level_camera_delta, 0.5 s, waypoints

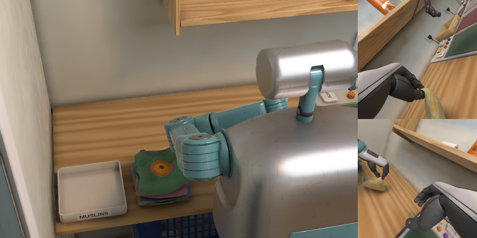R 582 992 1328, -31 95 -1, -55 -17 82, 45, tips 15 17 124, 21 77 125, 4 77 125. L 323 1071 1320, -3 93 36, -29 34 -89, 0, tips 15 -37 126, 22 -51 126, 3 -50 127. Base. Camera 1234, 1 64 77, 100 -1 0

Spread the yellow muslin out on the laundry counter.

R500500500500500500499t500500500i500500500m500500500 L568547494498503494501t504461480i496523488m502514491 B500500500
